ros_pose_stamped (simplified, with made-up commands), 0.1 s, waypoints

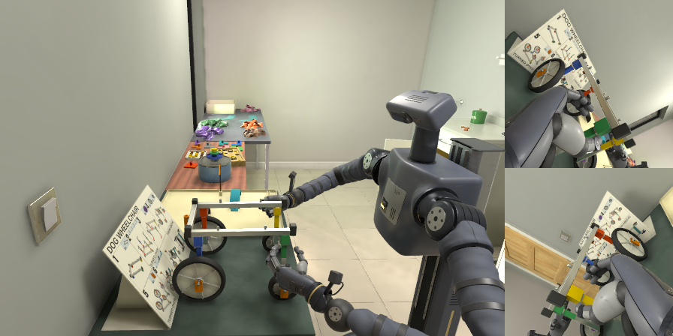R 471 -133 982, 1 98 19, 100 -1 0, 42, tips 15 18 124, 24 76 126, 6 75 125, -10 41 66, -22 39 59. L 472 135 983, -1 -98 19, -100 1 0, 43, tips 14 -18 124, 24 -75 125, 6 -75 125, -10 -40 66, -21 -39 60. Base. Camera 611 925 1523, -5 -94 -35, -100 5 1
right_pose: {position: {x: 0.4715, y: -0.1335, z: 0.9824}, orientation: {x: -0.453, y: -0.449, z: -0.548, w: 0.541}}
right_gripper: {position: 0.0420}
right_thumb: {thumb_x: 0.0154, thumb_y: 0.0184, thumb_z: 0.1243}
right_index: {index_x: 0.0240, index_y: 0.0756, index_z: 0.1256}
right_middle: {middle_x: 0.0064, middle_y: 0.0753, middle_z: 0.1254}
right_ring: {ring_x: -0.0098, ring_y: 0.0407, ring_z: 0.0656}
right_little: {little_x: -0.0216, little_y: 0.0388, little_z: 0.0593}
left_pose: {position: {x: 0.4724, y: 0.1355, z: 0.9825}, orientation: {x: 0.447, y: -0.451, z: 0.544, w: 0.549}}
left_gripper: {position: 0.0427}
left_thumb: {thumb_x: 0.0144, thumb_y: -0.0177, thumb_z: 0.1241}
left_index: {index_x: 0.0235, index_y: -0.0753, index_z: 0.1250}
left_middle: {middle_x: 0.0063, middle_y: -0.0754, middle_z: 0.1252}
left_ring: {ring_x: -0.0097, ring_y: -0.0403, ring_z: 0.0657}
left_little: {little_x: -0.0212, little_y: -0.0393, little_z: 0.0597}
base: {forward: 0.0000, left: 0.0000, turn_left: 0.000}

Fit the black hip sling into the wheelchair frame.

right_pose: {position: {x: 0.4804, y: -0.1363, z: 1.0122}, orientation: {x: -0.526, y: -0.453, z: -0.537, w: 0.479}}
right_gripper: {position: 0.0422}
right_thumb: {thumb_x: 0.0153, thumb_y: 0.0186, thumb_z: 0.1243}
right_index: {index_x: 0.0239, index_y: 0.0755, index_z: 0.1256}
right_middle: {middle_x: 0.0063, middle_y: 0.0757, middle_z: 0.1253}
right_ring: {ring_x: -0.0098, ring_y: 0.0407, ring_z: 0.0657}
right_little: {little_x: -0.0214, little_y: 0.0388, little_z: 0.0594}
left_pose: {position: {x: 0.4797, y: 0.1440, z: 1.0093}, orientation: {x: 0.523, y: -0.459, z: 0.531, w: 0.483}}
left_gripper: {position: 0.0431}
left_thumb: {thumb_x: 0.0147, thumb_y: -0.0175, thumb_z: 0.1240}
left_index: {index_x: 0.0237, index_y: -0.0746, index_z: 0.1250}
left_middle: {middle_x: 0.0064, middle_y: -0.0755, middle_z: 0.1252}
left_ring: {ring_x: -0.0098, ring_y: -0.0402, ring_z: 0.0656}
left_little: {little_x: -0.0217, little_y: -0.0394, little_z: 0.0593}
